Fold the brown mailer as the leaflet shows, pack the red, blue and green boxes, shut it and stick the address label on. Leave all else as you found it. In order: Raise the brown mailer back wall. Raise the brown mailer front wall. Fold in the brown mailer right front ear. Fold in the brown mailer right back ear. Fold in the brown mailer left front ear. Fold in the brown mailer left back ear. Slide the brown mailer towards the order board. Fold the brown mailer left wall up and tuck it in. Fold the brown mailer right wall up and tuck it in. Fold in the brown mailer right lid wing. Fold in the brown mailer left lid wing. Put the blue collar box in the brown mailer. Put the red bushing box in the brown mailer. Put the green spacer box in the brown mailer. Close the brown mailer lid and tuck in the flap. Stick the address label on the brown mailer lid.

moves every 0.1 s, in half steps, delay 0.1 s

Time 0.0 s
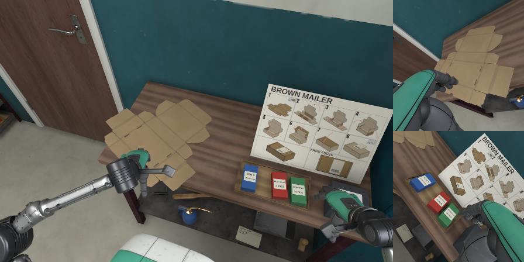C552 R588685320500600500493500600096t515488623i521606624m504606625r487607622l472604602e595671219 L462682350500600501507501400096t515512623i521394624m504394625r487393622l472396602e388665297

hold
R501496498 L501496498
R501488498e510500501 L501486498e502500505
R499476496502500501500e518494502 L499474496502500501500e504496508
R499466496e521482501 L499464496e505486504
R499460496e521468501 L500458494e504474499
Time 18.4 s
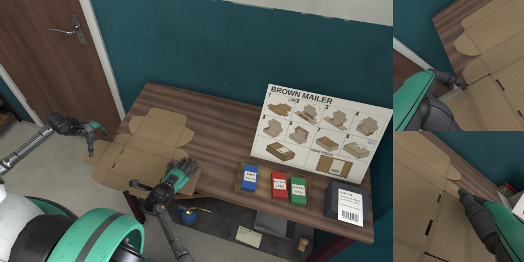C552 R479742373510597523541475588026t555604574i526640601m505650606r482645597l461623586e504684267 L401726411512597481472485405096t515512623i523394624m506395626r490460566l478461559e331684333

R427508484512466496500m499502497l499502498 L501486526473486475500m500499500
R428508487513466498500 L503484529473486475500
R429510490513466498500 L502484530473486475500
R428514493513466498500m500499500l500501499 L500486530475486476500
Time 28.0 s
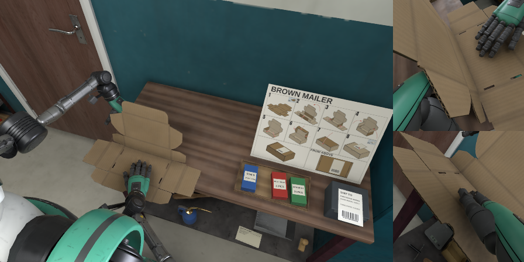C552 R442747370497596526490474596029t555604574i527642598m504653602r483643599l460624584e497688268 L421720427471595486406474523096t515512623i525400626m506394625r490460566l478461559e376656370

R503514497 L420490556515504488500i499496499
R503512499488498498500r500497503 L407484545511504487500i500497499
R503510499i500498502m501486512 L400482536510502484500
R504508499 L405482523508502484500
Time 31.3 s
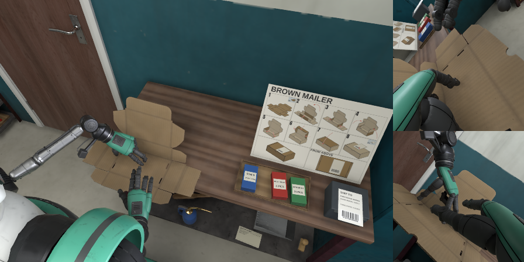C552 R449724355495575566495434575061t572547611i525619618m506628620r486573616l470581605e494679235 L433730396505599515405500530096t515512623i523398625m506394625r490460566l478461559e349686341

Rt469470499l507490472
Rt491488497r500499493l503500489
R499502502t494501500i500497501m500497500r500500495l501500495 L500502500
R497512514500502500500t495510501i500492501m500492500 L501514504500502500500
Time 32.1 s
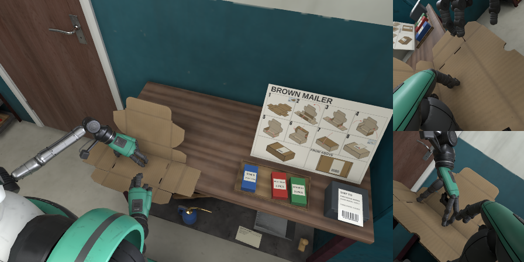C552 R448729359496575566496433575075t515503625i523592626m506595625r490540566l478539560e492682239 L434734396506599515405500532096t515512623i524398625m507394625r490460566l478461559e351686341

R509520535500502500500t500513500i500488500m500488500 L498532499i500495498
R512494543500504500500t500506500i500488500m500489500 L498532499
R511480536498506499500t500503500i500494500m500495500 Li501494498
R508466524498508499500t500498500i500495500m500496500 Lm500500501
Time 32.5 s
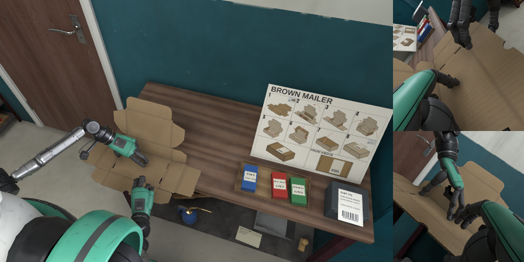C552 R449734363497574567497433574051t515514624i523581625m506580625r490540566l478539560e489685244 L434735396508598515406503533096t514514622i523398625m506394625r490460566l478461559e351686341

R507458515498512499500t500507500i500498500m500498499l501500499 Lt501498501i501494498
R507454515496516501500t501522498i500493499m500493498r500500497l501500498 Li501495498
R510456520491520501500t502535494i499488498m500488496l501500497 Lt502497501i501497499m501500502
R513460530489520500500t503535492i499487498m500488497r500500497
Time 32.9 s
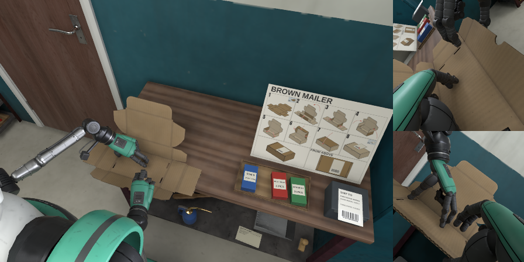C552 R451727366503576565503435576048t515512624i523576625m506574624r490540565l479539559e485687242 L435735397508598516405503532096t514514622i523392624m506394624r490460566l478461559e351686341

R514464537487520502500t500499500i501504501m500506502r500500502l500500501 Lt502496501m501499502
R518474545484522503500t499489502i501509502r500500502 Lt502495502i501500500
R521486548482522504500t498485502r500500502 Li500501501
R522500550480520503500t498494500r500500501l500500501 Li500503501m502499502
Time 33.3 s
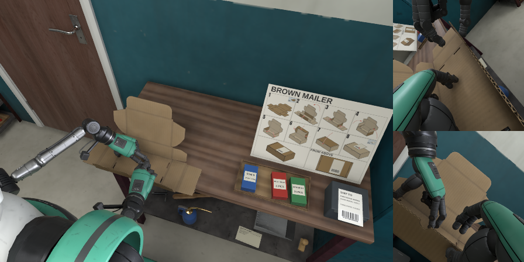C552 R454721372510581557515442580039t516519624i523573625m506573625r490540565l479539559e481690247 L435735397508598516405503532096t515514622i524391623m505394625r490460566l478461559e351686341

R522510552480518503500 Lt502495502
R520518550482514504500t498503500 Li500502501
R518524545484512503500t498506500e489510554
R514528533487506502500t498507500 Lt502495502
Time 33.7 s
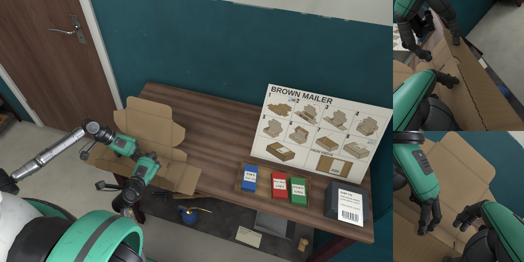C552 R457722380513588545527453584050t515511624i524575626m506576625r490540566l478539560e476694259 L435734397509598516405503532096t515513623i524394624m506394625r490460566l478461559e351686341

R509526522491502501500t498507500 Lm503499502
R508520513t499507500
Rt499508500
Rt500508500 Lt503496502m503500501
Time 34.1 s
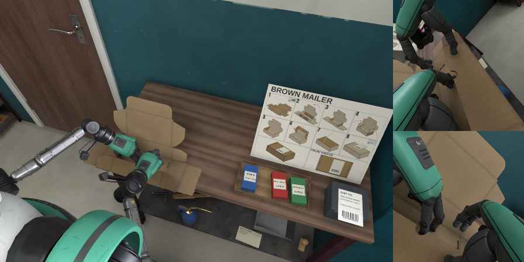C552 R458725384513591538530460586047t514513624i524575626m506576625r490540566l478539560e476694265 L434734397509598516405503532096t515512623i524394624m506393626r490460566l478461559e351686341

R507514509500502500500t500509500 Li499501501
hold
Rt501510500
R508514507t502511499
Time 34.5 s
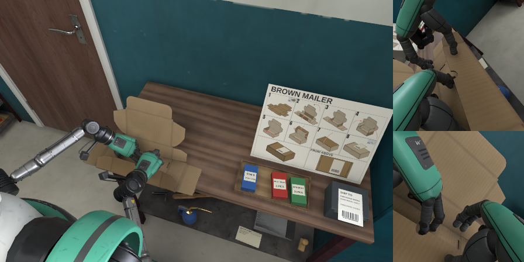C552 R458725384512592537531461587046t513514625i524575626m506576625r490540566l478539560e475694265 L435734397509598516405503532096t515512623i523395625m506394626r490460566l478461559e351686341

R509512505
R510502495502494507500t502511499 Lm503500501
R511486481500486519500t502511499 Lm503500500
R510484465496482524500t501510499 Lt504496501i500499500
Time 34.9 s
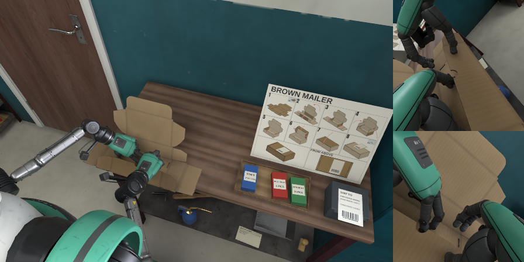C552 R458725382508592537530462587042t515519625i524575626m506576625r490540566l478539560e476694264 L435734397509598516405503532096t515512623i523395625m506393626r490460566l478461559e351686341

R506490453489484524500 Lt504496501
R504504448487484525500t499503499
R504512446487486525500t499500500 Lt502496501
R514498448486488527500t499497500 Lt501496501
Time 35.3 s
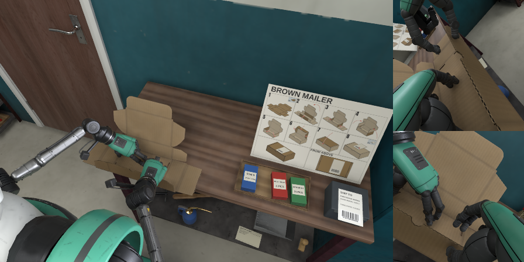C552 R458723372488594531525472593035t516526624i524575626m506576625r490540566l478539560e488690256 L435735397509598516405503532096t516512622i524394624m507393624r490460566l478461559e351686341

R523478447483490530500t499494501 Lt503496501
R529464449482488532500t499494501 Lt501496501
R529464449482488532500t500495500 Lt504496501m502500502
R531466449482490532500t500497500 Lt503496501i501500500
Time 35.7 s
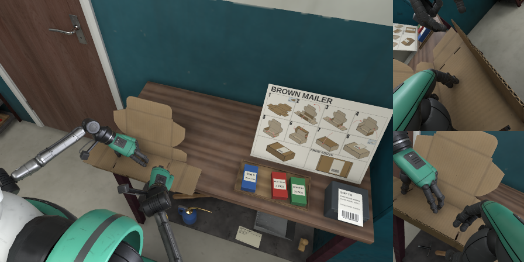C552 R461718361467592520522487597040t515520625i524575626m506576625r490540566l478539560e502681249 L435735397509598516405503532096t515512622i524394624m507393624r490460566l478461559e351686341

R528472451482492532500 Lt501496501m502501502
R526484458484492533500 Lt498495501
R523500466486492533500 Lt503496501m502501502
R522514469490494535500
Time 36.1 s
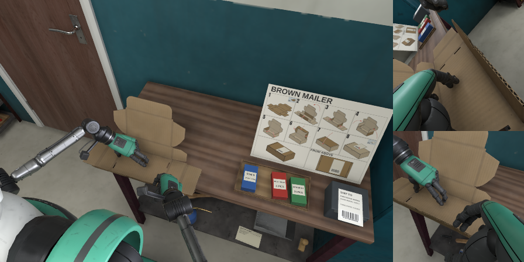C552 R465713350446584508518502598043t515518624i524575626m506576625r490540566l478539560e518666244 L435735397509598516405504532096t515512621i524394624m507393625r490460566l478461559e351686341

R521520471490494535500 Lt502496501
R523522472490496535500 Lt503496502i500501500
R524524475490498535500
R519540483493500536500 Lt499496501
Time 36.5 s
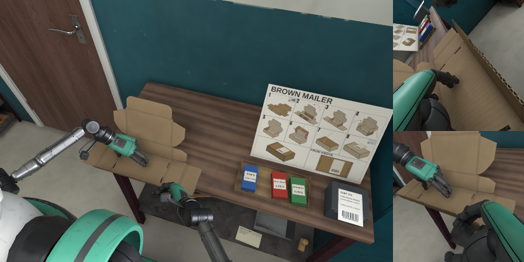C552 R469716344428570501512512599043t515518624i524575626m506576625r490540566l478539560e527652245 L435735397509598516405504532096t515512622i524394624m507393625r490460566l478461559e351686341

R510558495500502534500 Lt503496501m501501502
R507558511503502529500 Li499501501
R508548524501502522500 Lt503496502i499502501
R513526541500498511500 Lt499495502i500501500
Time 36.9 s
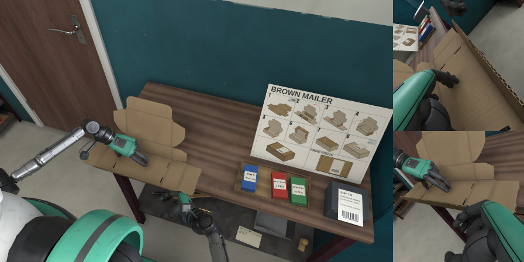C552 R471726343415552502511514598043t515518624i524575626m506576625r490540566l478539560e519662242 L435735397509598516405504532096t515512621i524394624m506393625r490460566l478461559e351686341

R513514547501496504500 Lt502496502i500501500
R515502552500496500500 Lt501496502
R516502550500496500500 Lt503496501i500502500
R515500554500492500500 Lt503496501i500503501
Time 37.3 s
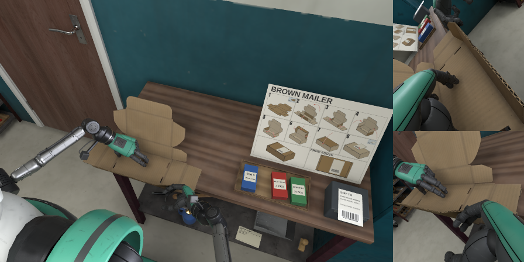C552 R473728352413549500508514599042t515518624i524575626m506575625r490540566l478539560e515671250 L435735397509598516405503532096t515513622i523395624m506394625r490460566l478461559e351686341

R511500553498488499500 Lt504496502i500505502
R500498553498494499500i500501500 Lt503495502i500506502
R491498550501502498500 Lt504495502
R476498542501512498500 Lt505495502i500504501
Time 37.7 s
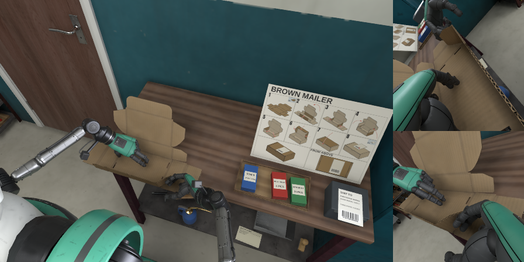C552 R474728362413549495502514599042t515518624i523574626m506576625r490540566l478539560e515675260 L435734397509598516405503532096t516513622i523397625m506394626r490460566l478461559e351686341

R466498537500522500500i501502500 Li500505501
R453498524500526500500i501503500e500500489 Li500506502
R448500513500526500500 Lt502494501i500507502
R449500499499520497500i500503500 Lm502499501
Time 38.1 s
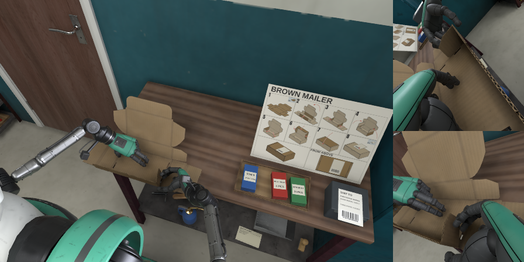C552 R467727368413549508516514598043t515518624i524575625m506576625r490540566l478539560e513677261 L435734397509598516405503533096t516513623i523397625m506395626r490460566l478461559e351686341

R453498488499516497500
R457498478499510496500i500501500 Lt503493502
R462498476499506497500
R474500484499504497500i500498500 Li500507502m501499501
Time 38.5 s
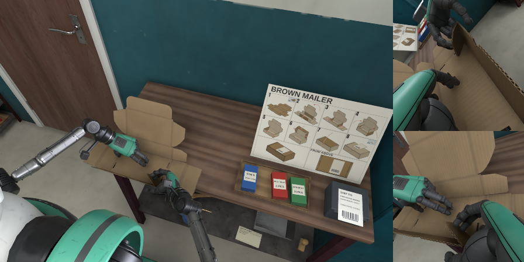C552 R457727365416552516527514595044t515518624i524578625m506577625r490540566l478539560e515675258 L435734397508598516405503532096t516513622i523397625m506394626r490460566l478461559e351686341

R491502495498502499500 Lt503493502i500508502
R499502502m500498500
hold
Lt503492502
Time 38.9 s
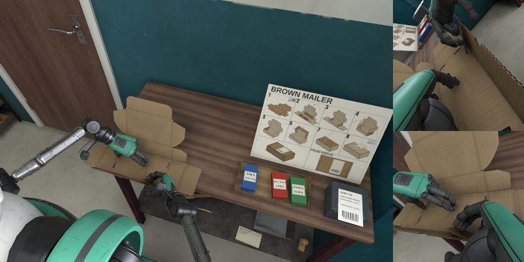C552 R455727364416552517528514595043t515518624i524576625m506577625r490540566l478539560e514675256 L435734397509598516405503532096t516513622i523398625m506394626r490460566l478461559e351686341

Lm501498500
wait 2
Rm501498500 Lt503493501
Li500509502
Lt503494501
Rm500498500 Lt504495501i500510502
Lt503495501
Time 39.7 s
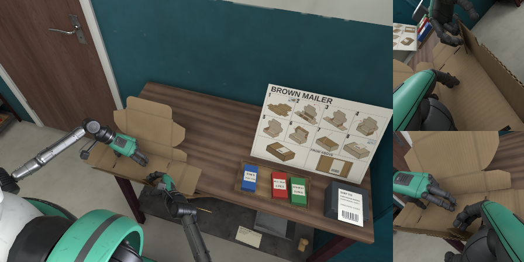C552 R455727364416552517528514595043t515518624i524576625m507576626r490540566l478539560e514675256 L435734397508598516405502532096t516512622i523397625m506393625r490460566l478461559e351686341

Lt503495501i500511503
Rm499499499 Li500513503
Li500512503
hold
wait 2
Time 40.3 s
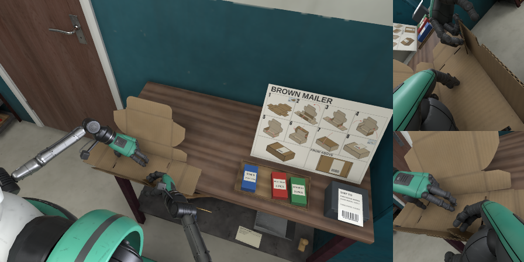C552 R455727364416552517528514595043t515518624i524576625m506575625r490540566l478539560e514675256 L435734397508598515405502532096t516513622i523397625m506394625r490460566l478461559e351686341

Lm502498500
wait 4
Rm499500500
Li501511502
hold
hold
Rm501500500 Li500512503
hold
Lm501498500
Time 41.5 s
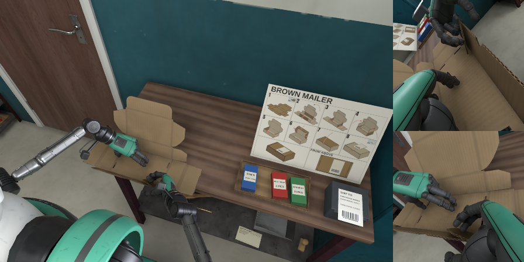C552 R455727364416552517528514595043t515518624i524576625m506576625r490540566l478539560e514675256 L435734397508599515405503532096t516513622i523397625m507394625r490460566l478461559e351686341

Rm500499501
Li501511502
hold
hold
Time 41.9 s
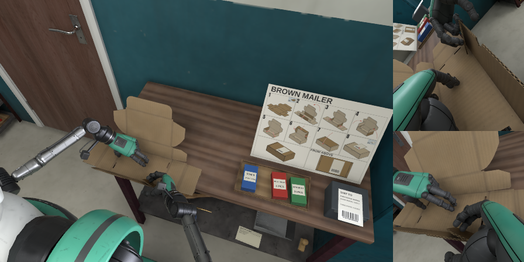C552 R455727364416552517528514595043t515518624i524576625m506576626r490540566l478539560e514675256 L435734397508599515405503532096t516513622i523397625m507394625r490460566l478461559e351686341

Li501512503
Rm500500499
hold
Li501511502
hold
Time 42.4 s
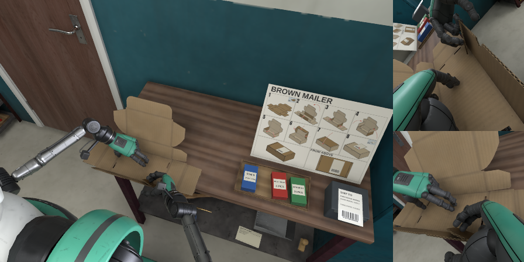C552 R455727364416552517528514595043t515518624i524576625m506576625r490540566l478539560e514675256 L435734397508599515405502532096t516513622i523397625m507394625r490460566l478461559e351686341

Rm500499500
R508504513 Li501512503
R517508525
R524510534
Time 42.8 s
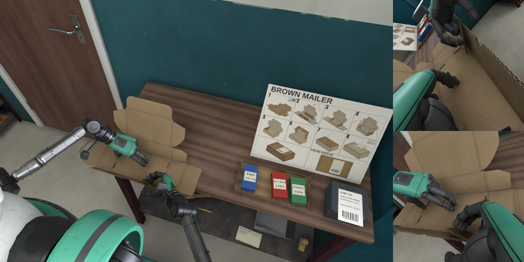C552 R455727364416552517528514595043t515518624i524576625m506576625r490540566l478539560e514675256 L435734397508599515405503532096t516513622i523397625m507393625r490460566l478461559e351686341

R523510536 Lm500498500
R523508538 Li501511502
R525510537
R549506518501500498500
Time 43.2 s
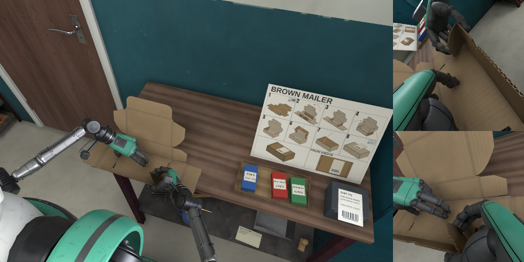C552 R460728371416552517528514595044t515517624i524576625m506575625r490540566l478539560e514676261 L435734397508599515405502532096t516513622i523397625m506393625r490460566l478461559e351686341

R581500493 Li501512503
R605494493506498494500t500503500
R608490513515494488500
R598488540520490486500t500501500
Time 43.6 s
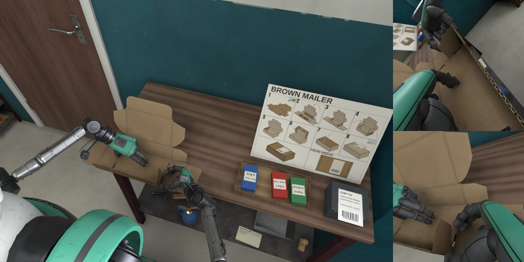C552 R474728371417553517528512595043t515517625i524576625m506575625r490540566l478539560e516674260 L435734397508599515405502532096t516513622i523397625m506393625r490460566l478461559e351686341

R587490559518490485500 Lm500499500
R566498581512490490500
R545506599502488494500
R530510611496488499500 Li502511502
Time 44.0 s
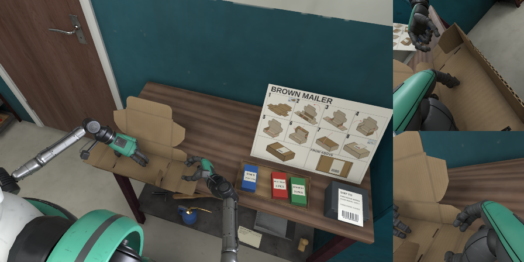C552 R492726381421559519521498598042t515518625i524576625m506575625r490540566l478539560e514677269 L435734397508599515405502532096t516513622i523397625m506393625r490460566l478461559e351686341

R527510614494488498500
R515516601496490499500
R498520582496494499500 Li502512503
R478526556498498499500 Lm501500500
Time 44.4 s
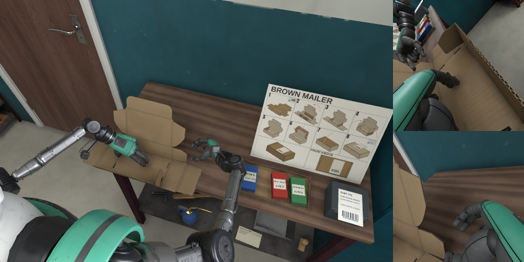C552 R496728402420559510512499599042t515518625i524576625m506575625r490540566l478539560e508675299 L435734397508599515405503532096t516513622i523397625m506393625r490460566l478461559e351686341

R463526531
R464522500499504502500 Lm500501500
R476510472500508506500
R487500453500512506500e526534409
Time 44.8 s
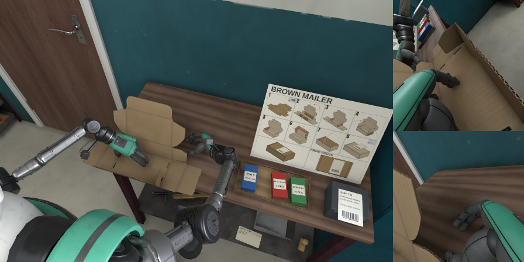C552 R490732409419558509511500599042t515518625i524576625m506575625r490540566l478539560e501674309 L435734397508599515405503532096t516513622i524397625m507393625r490460566l478461559e351686341

R489492447501514509500e529528402 Li502511502
R483494447501514509500t500499500
R474498453501516509500
R462500463501516509500t500498500 Li502512503
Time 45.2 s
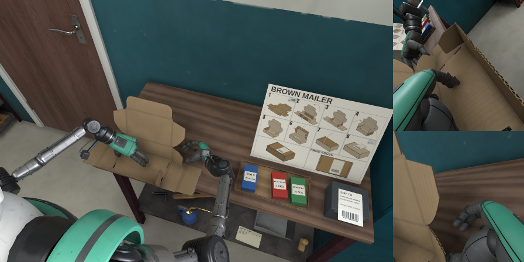C552 R487731399418554517520500598041t515519624i524576625m506575625r490540566l478539560e506680290 L435734397508599515405503532096t516513622i523397625m507393625r490460566l478461559e351686341

R454498475503514510500 Li501513503
R449496494503510510500t500497500 Li502512503
R449494512502508511500 Li502511502
R455494531503504510500
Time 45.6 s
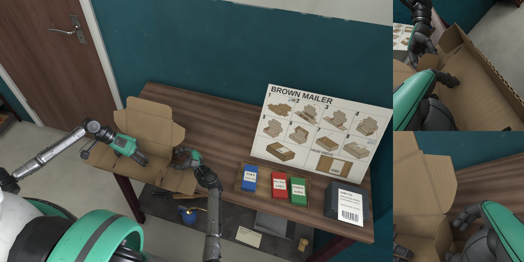C552 R478730394417549526530500595042t515518624i524576625m506575625r490540566l478539560e505683278 L435734397508599515405503532096t516513622i523398625m506393625r490460566l478461559e351686341

R453494543501500509500
R455496554t501500500 Li502511502
R459498560501496503500i502502501 Lt497493501i504509502
R472498547i503503501 Lt497495501
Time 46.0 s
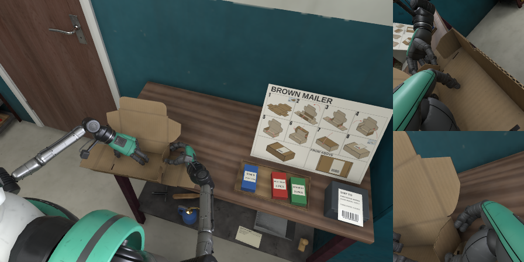C552 R472729400415544529533501594043t514516624i522574625m506575625r490540566l478539560e501685283 L435734397509598515405504532096t520512622i521406627m507394625r490460566l478461559e351686341

Rt501501500 Li505504501
R502504507i500499500 Lt497496501i506504501
Rt501502500 Lt496496501i506503501
Li507503501
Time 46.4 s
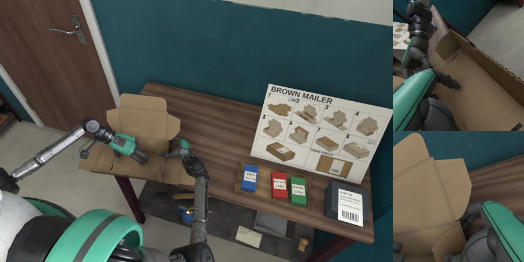C552 R468728406415544528532500595045t515516624i524577626m506575625r490540566l478539560e498685289 L435734397509598515405504531095t520511623i521406627m507394625r490460566l478461559e351686341

R502502505t500502500 Lt495496500i507501500
Rt500502500 Li508498499
Li508498499
Rt500502500 Li509497499
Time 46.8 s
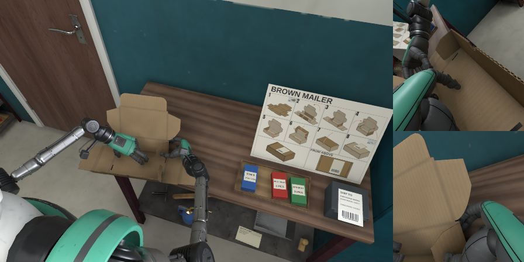C552 R468728406415544528531500595044t516517624i524576626m506575625r490540566l478539560e498685289 L434734398509598515405504531095t519510622i521406627m507394625r490460566l478461559e351686341

Lt495497501
Rt499502500
Lt495497501
Rt499502500 Li507499500
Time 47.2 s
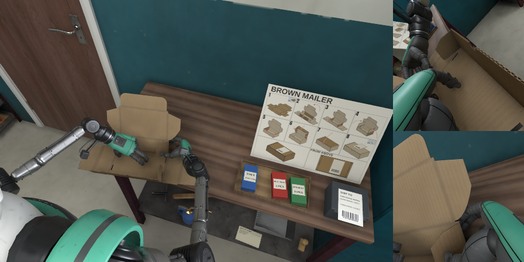C552 R469728406415544528532500595043t515518624i524576626m506575625r490540566l478539560e498685289 L435734397509598515405503531096t517510623i524404626m507394625r490460566l478461559e351686341

Li506500500
Li505502501
Lt498497500
Li503504501
